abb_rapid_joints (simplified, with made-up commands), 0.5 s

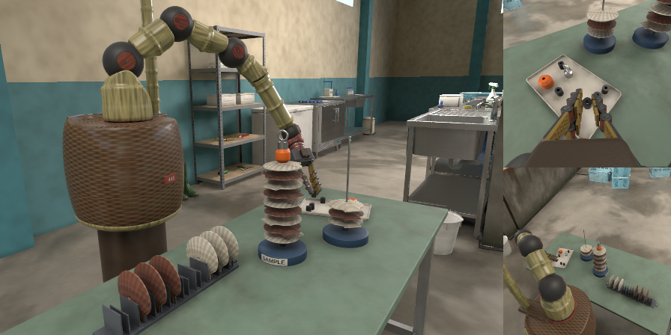R joints -56 55 47 44 -57 57 138, 552 426 72, 54 -46 -71, -64 -76 1, 19. Torso joints 373. Base. Camera 986 -879 490, -46 85 -24, 88 47 -2
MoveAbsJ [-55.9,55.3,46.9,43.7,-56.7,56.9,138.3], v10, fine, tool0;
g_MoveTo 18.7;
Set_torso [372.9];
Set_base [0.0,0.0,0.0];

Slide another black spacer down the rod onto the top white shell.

MoveAbsJ [-50.6,39.3,50.3,53.7,-58.0,56.1,133.7], v300, fine, tool0;
g_MoveTo 9.1;
